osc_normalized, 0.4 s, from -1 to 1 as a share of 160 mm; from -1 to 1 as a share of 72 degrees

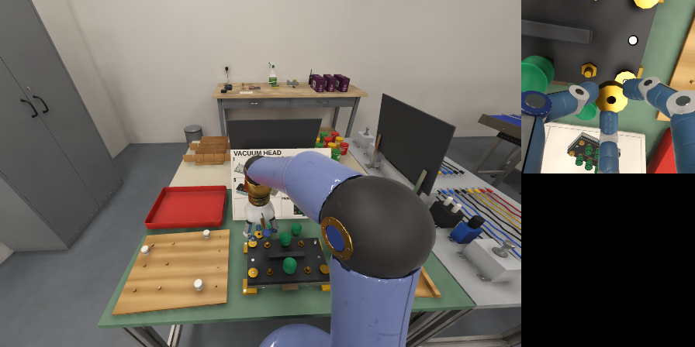R 437 128 131, 1 -1 -100, 37 93 -1, 22, tips 0 -18 146, 20 12 147, -14 9 146. Base. Head -3 36. Camera 27 147 664, 81 -4 -58, -5 -100 0

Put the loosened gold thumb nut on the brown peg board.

[-0.050, 0.709, -0.001, 0.005, 0.002, -0.627, 0.90, 0.000, 0.000, 0.000, 0.000, 0.000, 0.000, 0.000, 0.000, 0.000, 0.000, 0.000, 0.000, 0.000, 0.000]
